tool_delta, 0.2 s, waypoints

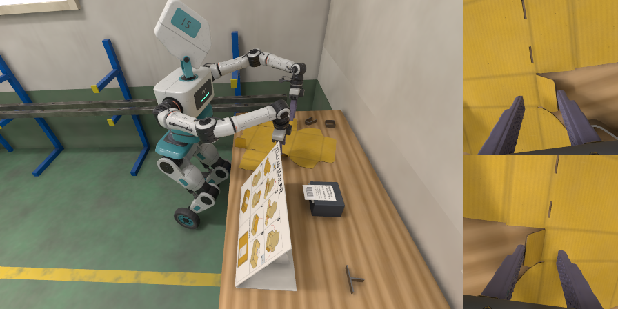R 189 746 898, 11 96 25, 36 -27 89, 51. L 291 746 1159, -9 96 -25, 35 26 90, 51. Base. Camera 820, -4 65 76, 100 7 0

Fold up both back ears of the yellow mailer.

R498524496480501499499 L502476496520501500499 B500500500
